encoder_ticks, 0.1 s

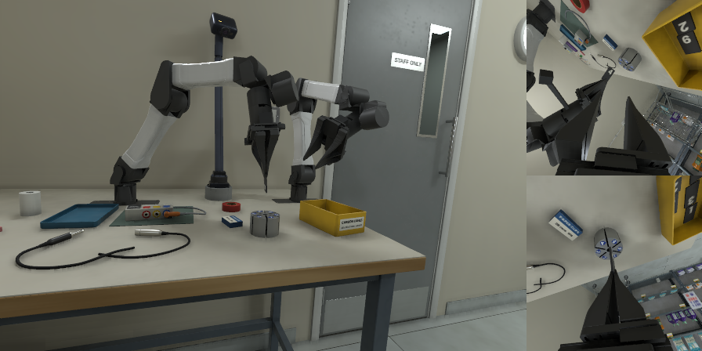R joints 54 36 53 74 107 59, 349 72 990, 41 6 -91, 11 99 11, 2. L joints -12 -9 115 67 29 -51, 308 218 1019, 25 -84 -48, 76 48 -44, 42. Camera 931 -104 1057, -95 28 -12, 28 96 5
2661,2456,2651,2886,3267,2716,2,1910,1940,3354,2813,2380,1467,42

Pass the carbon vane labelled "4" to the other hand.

2683,2475,2647,2891,3320,2738,0,1910,1940,3354,2813,2380,1466,42
